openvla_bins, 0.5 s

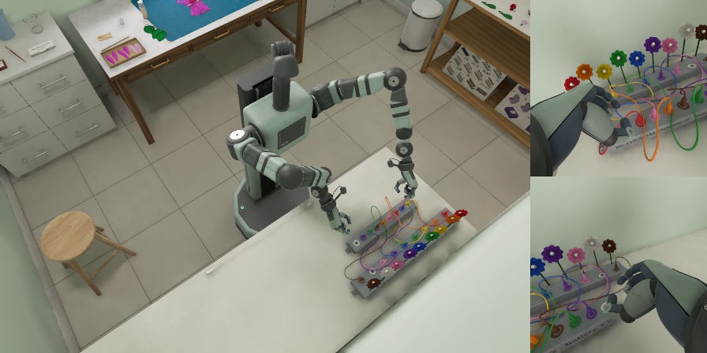R 348 209 1524, 80 43 41, -21 85 -48, 12, tips 14 22 91, 15 57 92, 5 37 63, -8 34 55. L 587 82 1601, -31 78 54, -69 -58 44, 13, tips 15 -22 91, 15 -57 92, 5 -37 62, -8 -34 55. Base. Camera 1570, -3 -50 -86

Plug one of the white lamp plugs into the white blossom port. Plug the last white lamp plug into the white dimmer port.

77 171 119 113 57 140 40 128 128 128 128 128 128 128 128 128 128 128 128 108 129 129 159 167 115 41 128 128 128 128 128 128 128 128 128 128 128 128 128 128 128
